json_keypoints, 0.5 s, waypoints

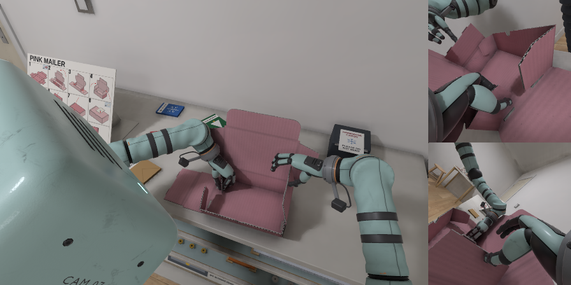R 540 -145 151, 12 49 -87, 19 84 50, 46, tips 13 10 105, 18 69 105, 4 69 105. L 554 27 14, 0 0 -100, 8 100 0, 0, tips 21 -32 104, 19 -41 105, 4 -38 102. Base. Camera 41 -171 691, 68 30 -67, 38 -92 -3
{"right": {"points": [525.9, -202.8, 255.3, 533.9, -172.5, 134.8, 546.8, -116.5, 167.9], "thumb": [12.9, 10.1, 105.0], "index": [17.7, 68.8, 105.3], "middle": [3.6, 69.2, 105.2]}, "left": {"points": [554.1, 27.1, 134.4, 554.7, 37.4, 14.4, 553.0, 17.5, 14.4], "thumb": [21.2, -31.6, 103.8], "index": [18.8, -40.9, 105.0], "middle": [3.8, -38.1, 102.4]}, "base": [0.0, 0.0, 0.000]}

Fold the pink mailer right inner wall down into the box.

{"right": {"points": [494.7, -308.3, 257.5, 476.3, -286.8, 133.4, 529.4, -228.3, 164.7], "thumb": [14.3, -0.5, 104.0], "index": [17.7, 76.8, 105.3], "middle": [3.6, 77.2, 105.2]}, "left": {"points": [554.6, 28.6, 135.4, 555.2, 39.0, 15.5, 553.5, 19.0, 15.4], "thumb": [15.3, -46.6, 98.4], "index": [16.2, -30.3, 100.1], "middle": [3.8, -38.2, 102.4]}, "base": [0.1, 0.0, 0.000]}
